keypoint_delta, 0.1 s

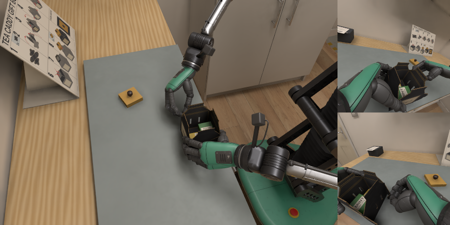R 34 683 560, 21 77 -61, -95 0 -32, 0, tips 16 45 120, 21 58 123, 4 60 124, -12 59 121, -28 61 109. L 85 668 457, -19 57 80, 97 0 24, 91, tips 16 9 124, 21 -99 125, 4 -97 126, -12 -98 122, -28 -93 108. Base. Camera 742, -1 77 63, 100 2 0

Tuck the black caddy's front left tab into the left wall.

R519501498477501491476501497t500502499i500498499m500500500r500499500l500498500 L500504500487500496516501503t498484503i498510501m500508500r500501500l500500500 B500500500
